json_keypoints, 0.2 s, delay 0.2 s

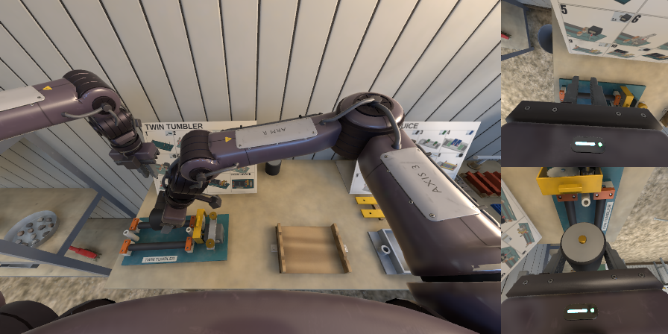R 331 238 163, -5 51 -86, -100 -9 0, 64. L 478 341 177, 0 0 -100, 5 -100 0, 20. Base. Head 0 50. Camera 133 3 626, 64 0 -77, 0 -100 0
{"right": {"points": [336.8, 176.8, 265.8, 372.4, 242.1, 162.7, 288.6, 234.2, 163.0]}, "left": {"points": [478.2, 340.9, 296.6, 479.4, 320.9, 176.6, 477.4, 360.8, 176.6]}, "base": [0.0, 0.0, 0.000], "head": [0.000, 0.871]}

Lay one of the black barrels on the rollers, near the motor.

{"right": {"points": [326.3, 187.9, 210.5, 358.9, 258.6, 111.9, 284.5, 254.4, 112.4]}, "left": {"points": [478.2, 340.6, 296.6, 479.4, 320.7, 176.6, 477.4, 360.5, 176.6]}, "head": [0.001, 0.872]}
